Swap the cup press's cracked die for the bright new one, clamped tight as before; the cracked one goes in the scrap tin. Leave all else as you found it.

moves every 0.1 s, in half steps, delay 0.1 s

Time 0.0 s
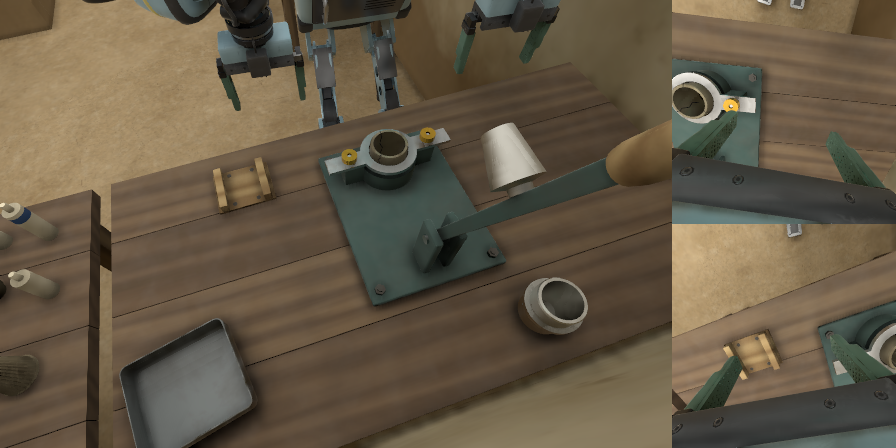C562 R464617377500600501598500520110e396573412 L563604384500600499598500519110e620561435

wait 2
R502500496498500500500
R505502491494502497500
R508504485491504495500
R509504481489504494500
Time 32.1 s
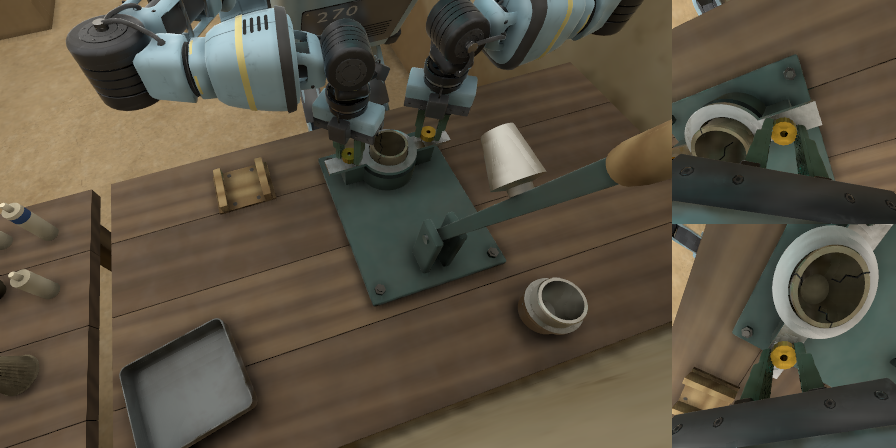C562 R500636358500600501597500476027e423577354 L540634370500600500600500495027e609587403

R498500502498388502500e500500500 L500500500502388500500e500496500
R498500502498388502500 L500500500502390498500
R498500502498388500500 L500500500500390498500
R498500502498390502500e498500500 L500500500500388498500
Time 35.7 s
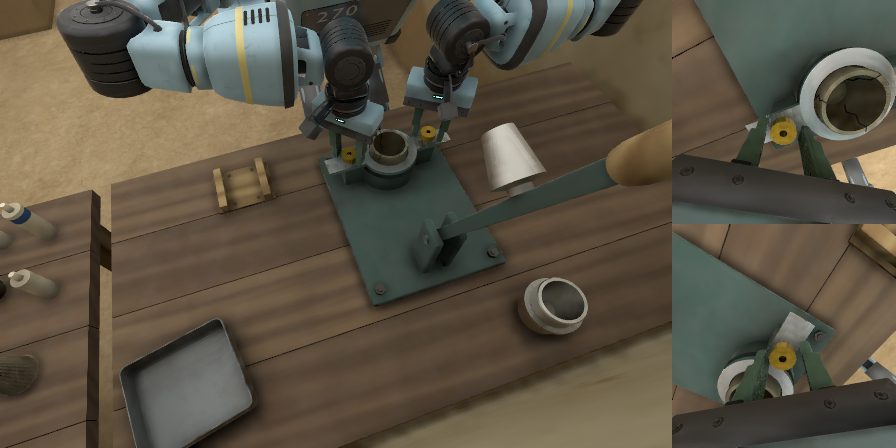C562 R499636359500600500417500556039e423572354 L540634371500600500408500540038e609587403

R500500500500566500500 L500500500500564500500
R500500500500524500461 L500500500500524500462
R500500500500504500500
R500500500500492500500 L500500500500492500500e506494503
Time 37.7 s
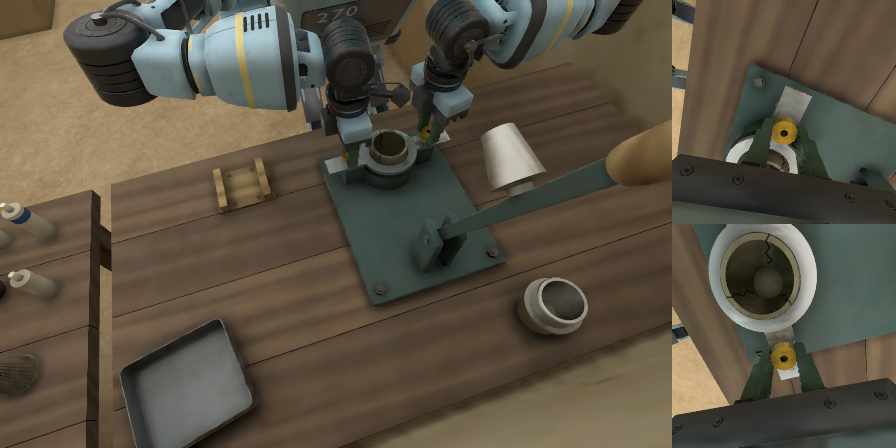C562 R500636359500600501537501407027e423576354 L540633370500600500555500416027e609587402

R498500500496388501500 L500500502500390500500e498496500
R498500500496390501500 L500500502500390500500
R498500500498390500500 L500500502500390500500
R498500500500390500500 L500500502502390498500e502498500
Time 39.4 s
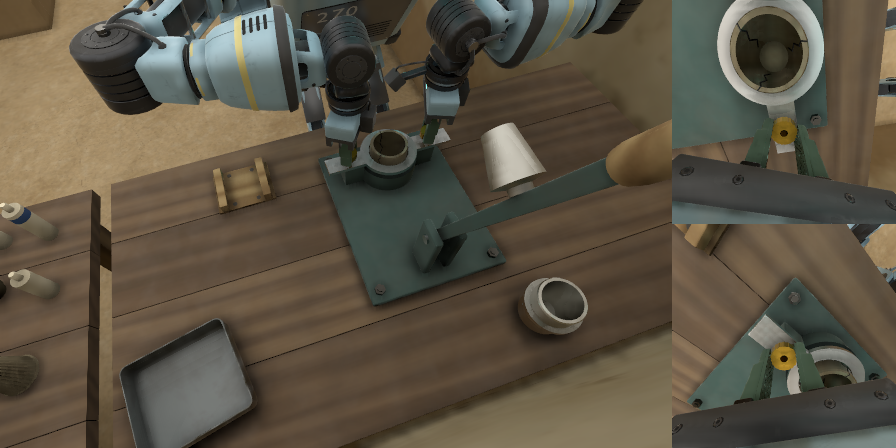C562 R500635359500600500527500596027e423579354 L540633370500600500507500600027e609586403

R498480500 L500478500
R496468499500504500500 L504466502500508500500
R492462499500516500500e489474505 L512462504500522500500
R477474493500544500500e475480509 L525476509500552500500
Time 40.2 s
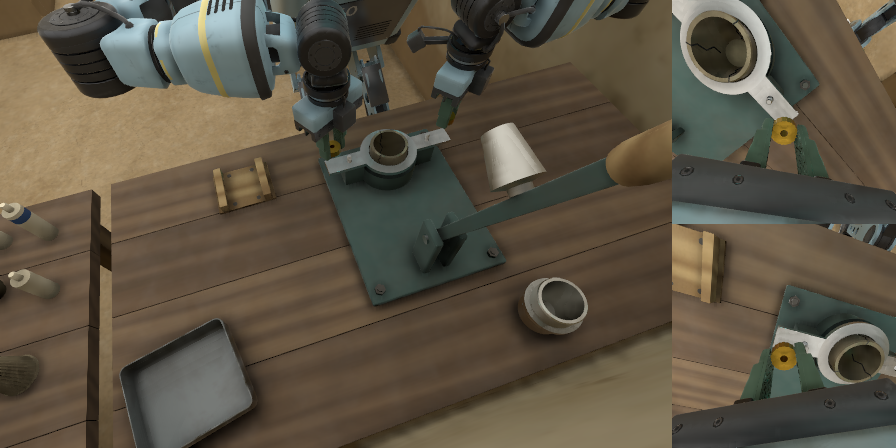C562 R491628356500600500574500568027e415574357 L549626373500600500564500577027e615583407

R454502484502586500500 L544500516500590500500
R458506484502586500500 L542506516500590500500
R463510487500584500500 L539510513500590500500
R473524490500584500500e474506513 L527522508500590500500e519512521
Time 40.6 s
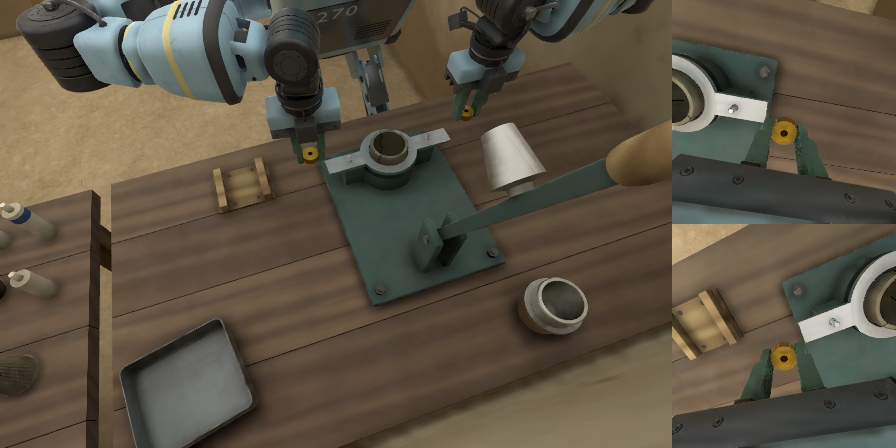C562 R480629352500600500600500501027e404576362 L559627377500600500599500511027e624586415

R483536494500586498500e483508510 L516536504500590500500e512516514
R490548497500586498500e492516503 L508548503500592500500e507524509
R498554500500584498500e498522500 L502554502500590500500e503530506
R500558500500586500500e502524496 L500556502500590500500e499530504
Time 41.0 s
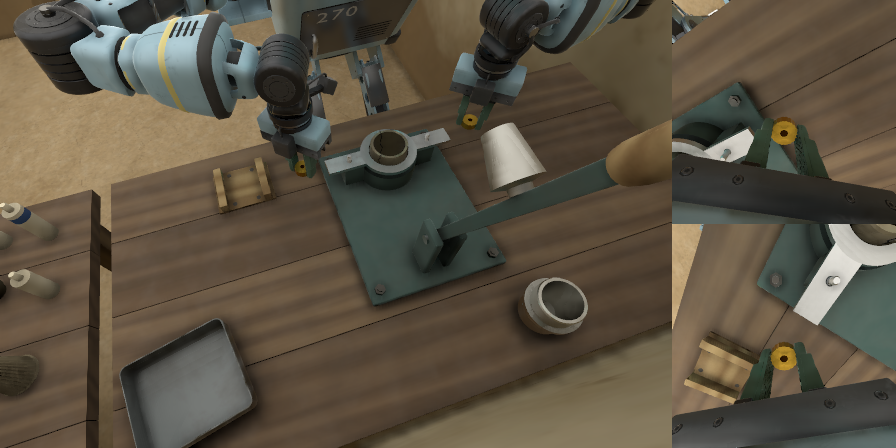C562 R478639352500600500580500440027e401579363 L561637378500600500584500445027e626591417

R500556500500584500500e504524497 L500554500500588502500e499524504
R500554500500574498500e502524498 L500554500500582502500e503522506
R500546498500560498500e502520498 L500548500500570500500e501520504
R500536500500536500500 L500538500500542500500e500516502
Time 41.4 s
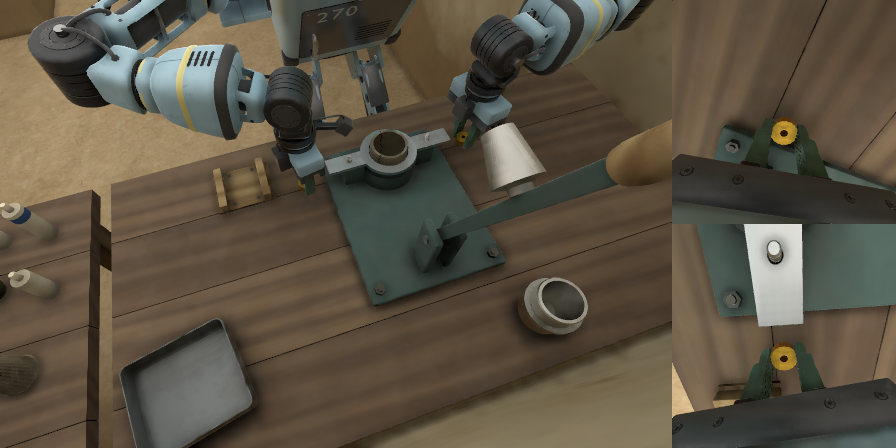C562 R478651351500600500537500407027e402584362 L561648378500600500538500407027e626596418

R500526500500512500500 L500526500500514500500
R500514500 L500516500
R500506500500500500521 L500506500500500500521
L500502500
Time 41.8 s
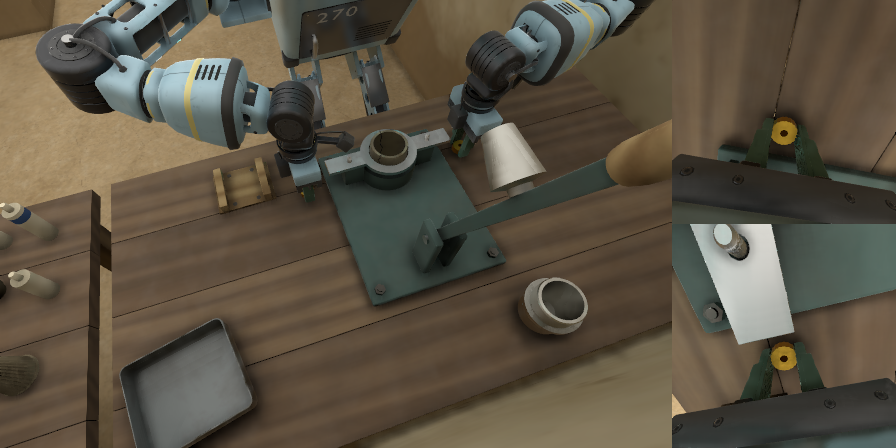C562 R478654351500600500532500405028e403586362 L561652377500600500532500405027e626598419

hold
hold
hold
hold
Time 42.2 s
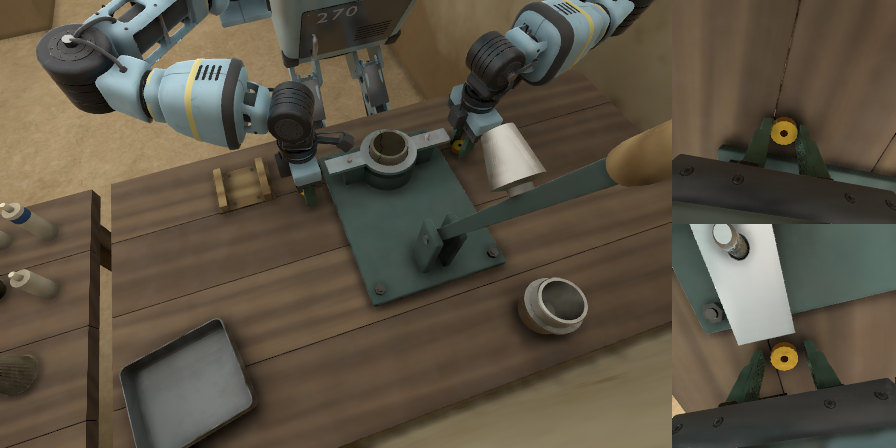C562 R478655351500600500532500405048e403586362 L561653377500600500532500405044e626598419

hold
hold
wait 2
R504484502 L496482499
R510464503 L490462497
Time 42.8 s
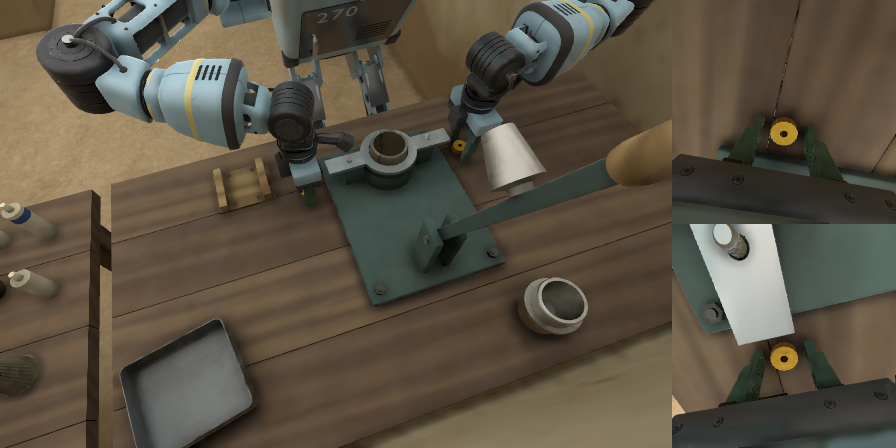C562 R478654352500600500532500405048e403586362 L561652378500600500532500405048e626598419

R521444509 L479444493
R535434513 L465438489
R546448516 L454448484
R550472517e545478480 L450470481
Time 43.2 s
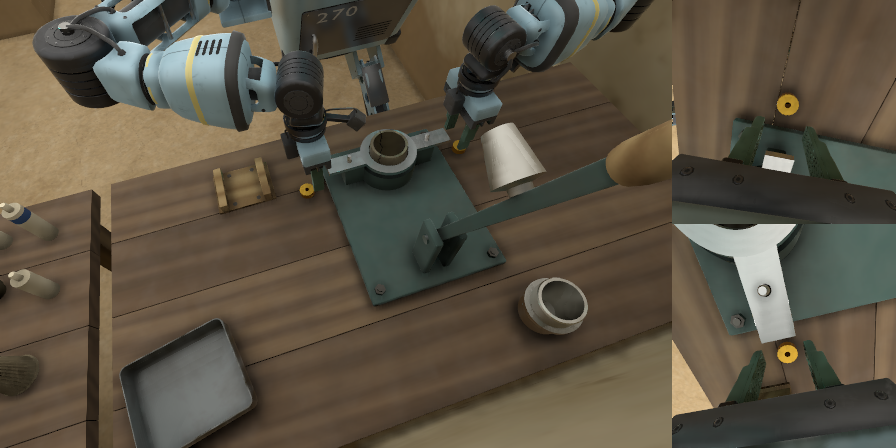C562 R485641354500600500532500405048e408580359 L554639375500600500532500405048e621592412

R545488514 L458486484
R531496510 L471496490
R515500506 L484502496
hold
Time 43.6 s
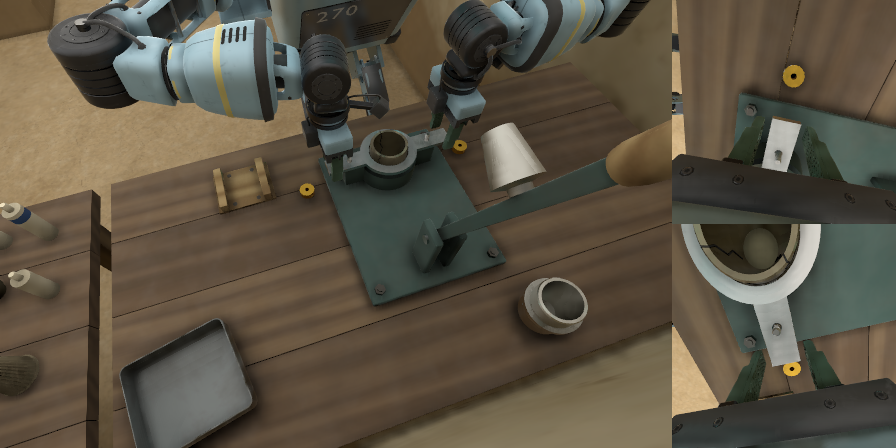C562 R492640356500600500532500405048e415578356 L547637373500600500532500405048e616591408

hold
R500500500500500498460 L500500500500500500460
R500500500500500498460 L500500500500500500460
R500500500500500500460 L500500500500500500460
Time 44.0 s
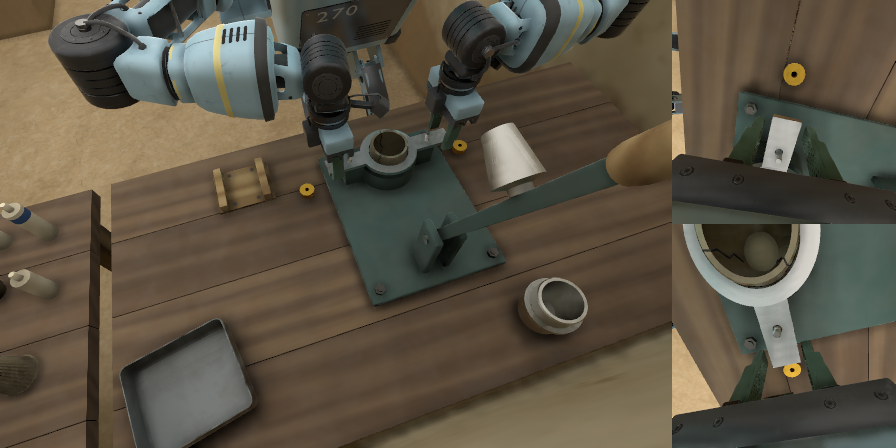C562 R492640356500600500531500405035e415578356 L547638373500600500532500405040e615591407

R500500500500500500490 L500500500500500500466
R500500500500500500490
R500500500500500500490
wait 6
R500484500 L500484500
R500466498 L500466498
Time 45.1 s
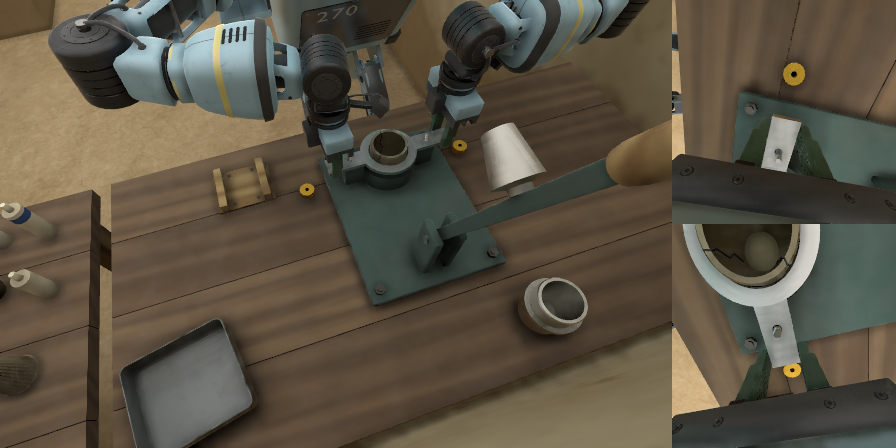C562 R492639356500600500532500405034e415578356 L547637373500600500532500405034e615591407

R503444490 L504444488
R509432475 L510432473e493458493
R522450438 L522450436e489464491
R530482409 L530484409e483486488
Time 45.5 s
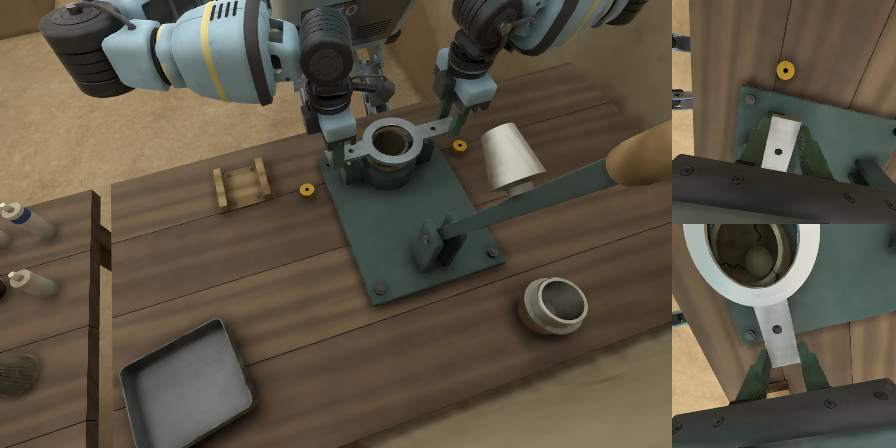C562 R494627349500600500531500405034e417573356 L549625366500600500531500405034e614584406

R534500395 L534502394e472496480
R534508397 L534510395e467500478
R526542425 L526542425e476518485
R516576454498500500500 L516576456e485536492
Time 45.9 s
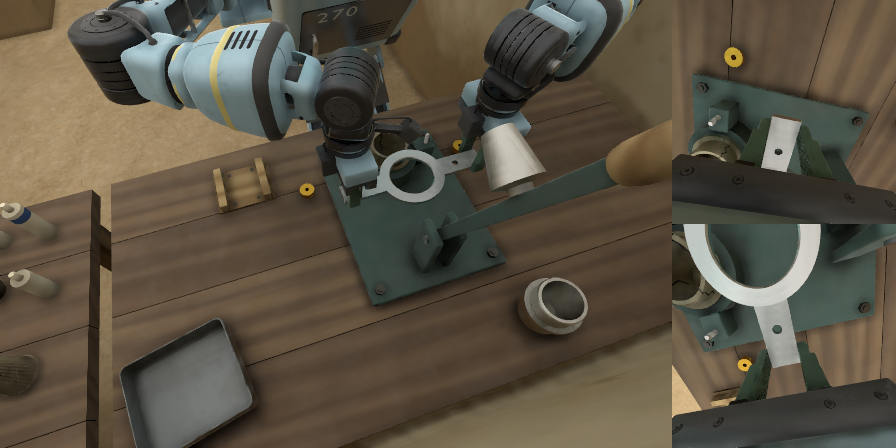C562 R501629330500600501531501405034e426574353 L556627347500600501531501405034e609584402

R507592479 L507594479e494546499
R503588492 L501588494e498544502
R500566500 L500566502498500498500e501530504
R500542502 L500540502
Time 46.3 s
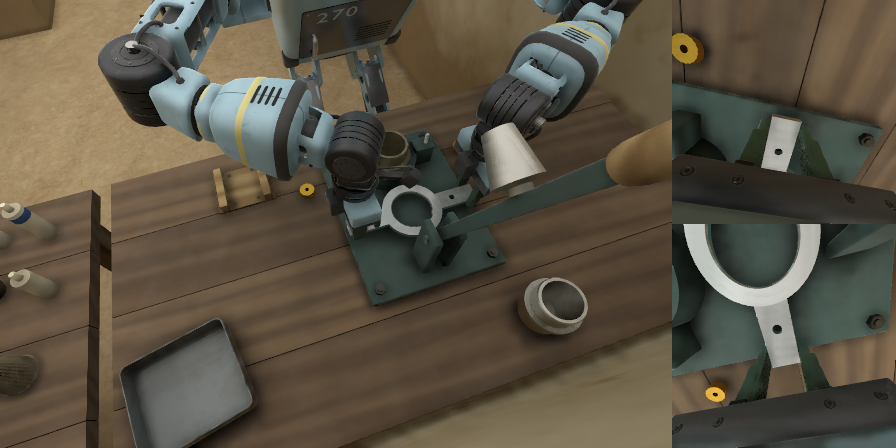C562 R502649326500600500532500405034e430585352 L557647343500600501531501405034e607594402

R500518500 L500518502
R500510502500500500515 L500510502500500500515
hold
hold
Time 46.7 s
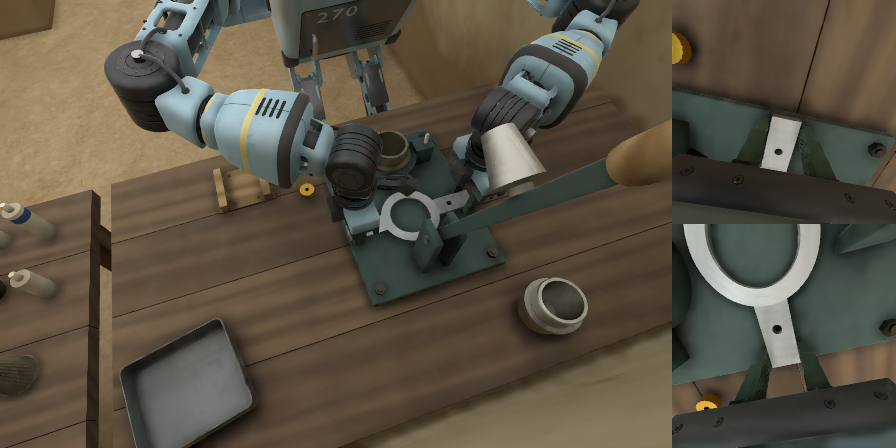C562 R502652326501600500532500405042e430586352 L557650343500600500531500405045e606595402

hold
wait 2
R500482500 L500478500
R500460500 L500454498500498500500
R501436506500498502500 L503426490497490506500
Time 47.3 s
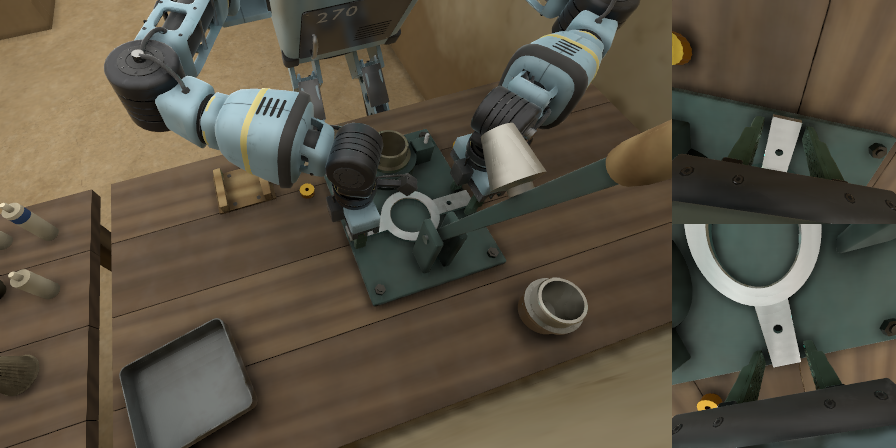C562 R502651326500600500532500405049e430585352 L557649343500600500531500405049e607595402

R502424514499492504540e506454501 L507414479494480511540
R510422534497476510540 L517428460489464521540
R517434557492462517540 L525454445484448528540
R525454574489452521537 L531478435480440532534
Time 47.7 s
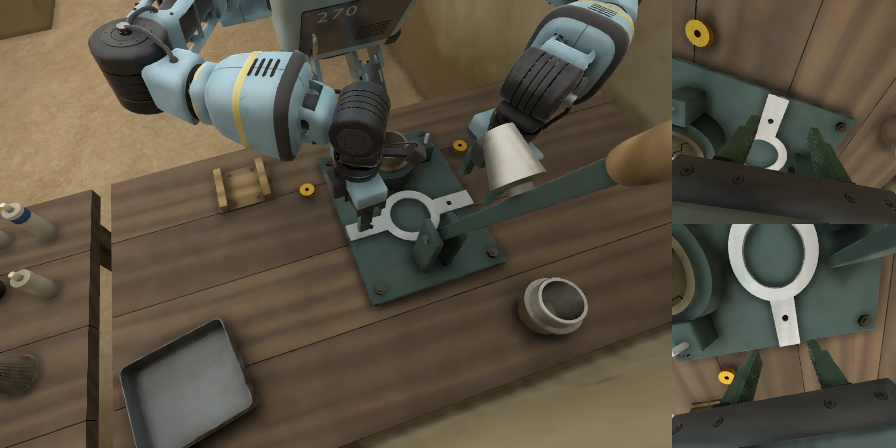C562 R503634332495600497544500410071e432574352 L560631336489599493551499414074e610589403

R528472580485446522500 L531490431474440529500e529514522
R528482582483442520500 L533496432470440526500
R530482583482442518500 L533496432467440522500
R532482583480442516500 L535496432465442518500
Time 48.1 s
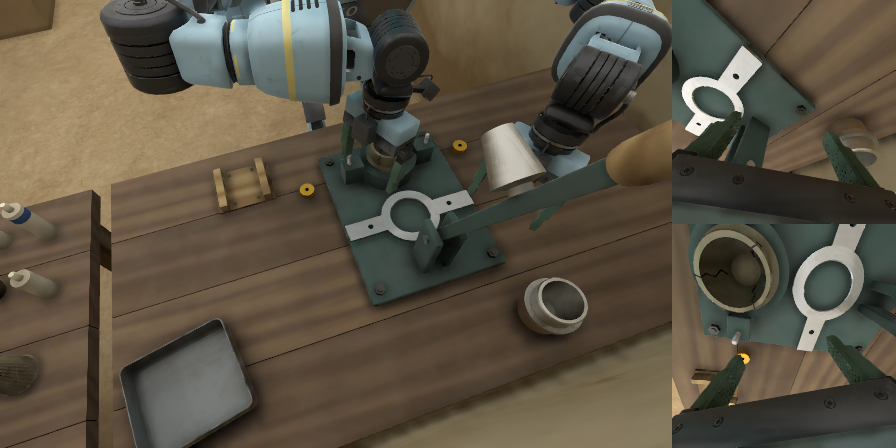C562 R509628347485597483573499431101e440569352 L566629323478593470581500441101e615592407

R534484583476440515500 L539494430462440515500
R532484577476446511500e563464514 L541494431460440511500
R531484571479450507500e558462518 L541494435461442505500
R523488553483462504500e546474516 L533494446467452502500
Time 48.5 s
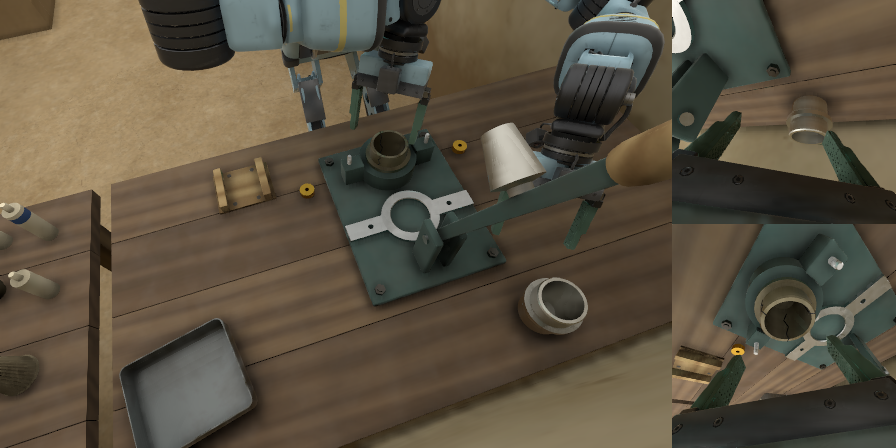C562 R516624364487591460595500469101e453562354 L575628308489578438598500483101e617597409

R515494536490474503500 L526494459474464499500
R508496519496486501500 L515500478486480498500
R503498504
L500498500498498500500
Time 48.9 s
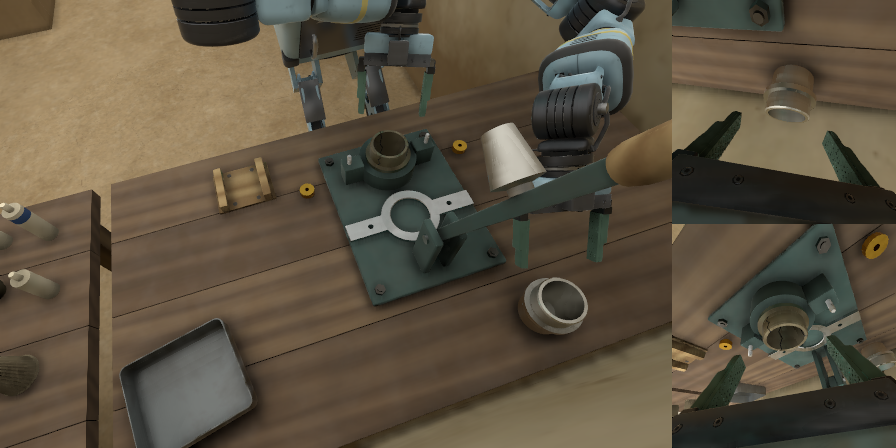C562 R520622373495587450600500491101e461558357 L581627299508565424599501511101e614600408

hold
hold
R499512490 L504510488
R498528482 L507522475
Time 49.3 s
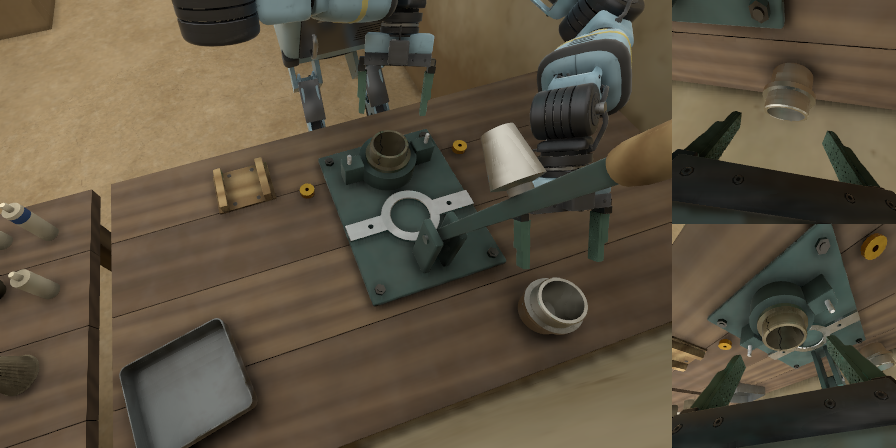C562 R520622373495587450600500490101e461558357 L580626299508564424599501511101e614600408

R496544471 L509534461
R494554465 L508540453
R496550467 L506538454
R499540476 L505530464500500498500
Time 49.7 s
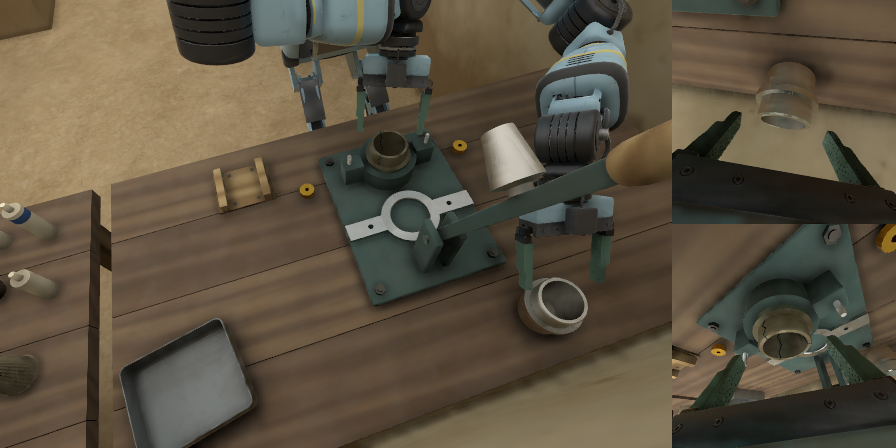C562 R519632366495587451600501490101e458565354 L582634290508564424599501511101e606603403

R498528484 L503520474e474494484
R497520490 L502514482e481496489
R499512494 L501506490
hold
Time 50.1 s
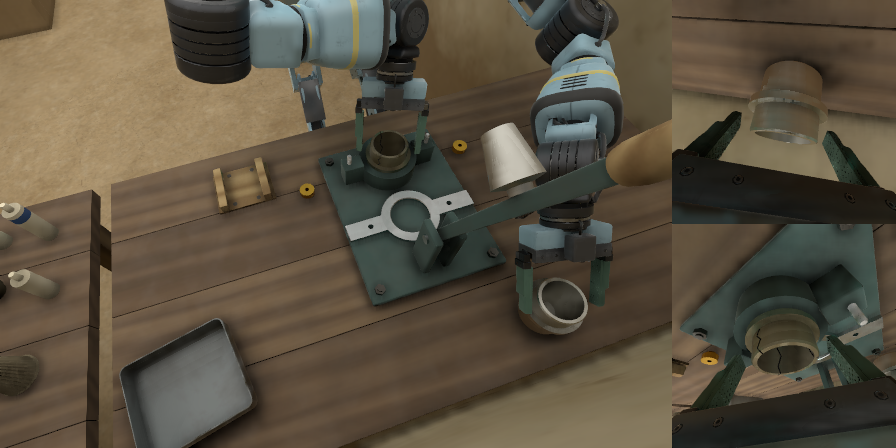C562 R519638363495587451600500490101e457568353 L583638285508565424599500511101e601603400

hold
R500498500500500500460 L502500502500500500460
R500500500500500500460 L502500500500500500460
R500500500500500500460 L500500500500500500460
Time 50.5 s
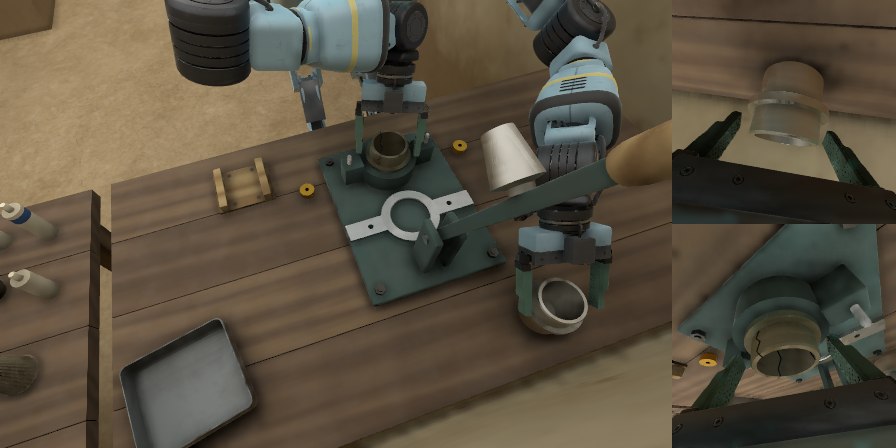C562 R519638363495587451600500490097e457568353 L583639285508564424599500511096e602603400

R500500500500500500460 L498500500500500500460
R498500500500500500490 L500500500500500500490
R498500500500500500490 L500500500500500500490
R498500500500500500490 L500500500500500500490
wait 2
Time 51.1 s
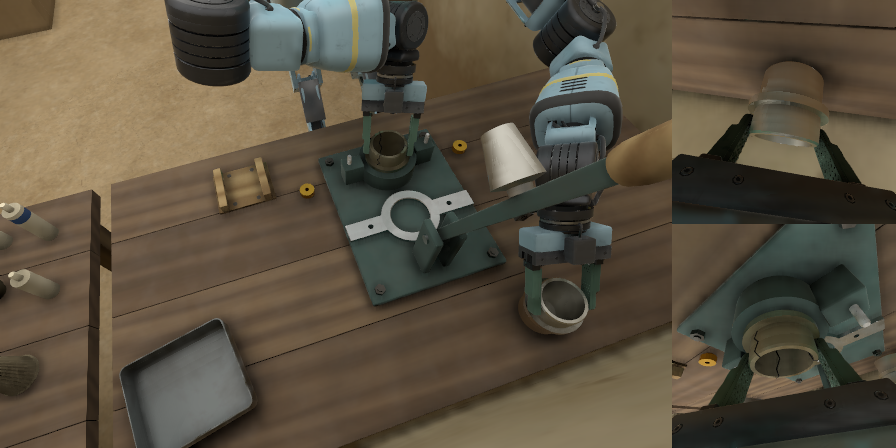C562 R519638363495587451600500491073e457568353 L583639285508565424599500511074e601603400

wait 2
R498482500 L500484500
R498462500 L500466500
R498430500 L498434504498502500500
R495412495 L492416515498504500500
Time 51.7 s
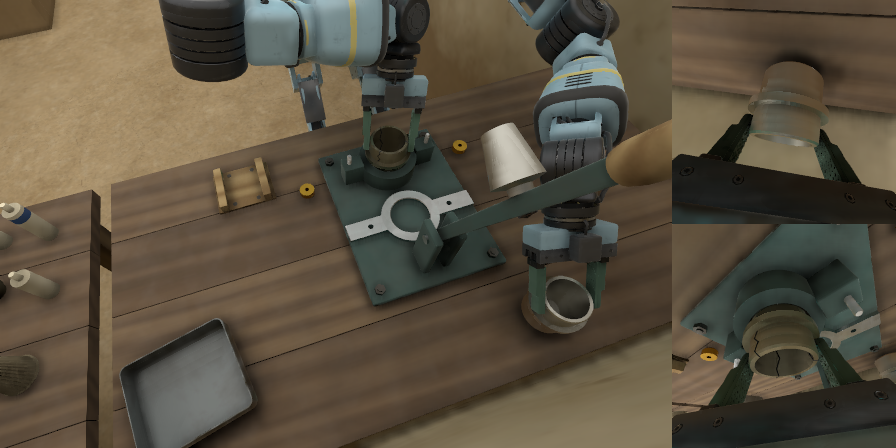C562 R519633363495587451600500491073e456566353 L583635285508565424599500511074e602601400

R476420471 L481414538498512500500
R455442444e423470504 L470432561500520500500e558474532
R439464426e407486504 L461454580500526502500e567486545
R432482417498500500500e405504504 L456472591500530502500e566498551
